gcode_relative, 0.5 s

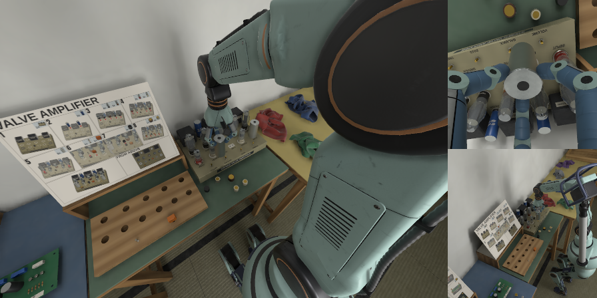R 387 -22 219, -1 -1 -100, 70 71 -2, 36, tips 0 -25 145, 23 13 145, -23 14 145. Base. Camera 43 170 629, 55 -34 -77, -52 -85 0

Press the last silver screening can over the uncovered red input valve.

G91 G1 X52.8 Y68.9 Z24.1 A-0.2 B-0.1 C-12.9 S21.4
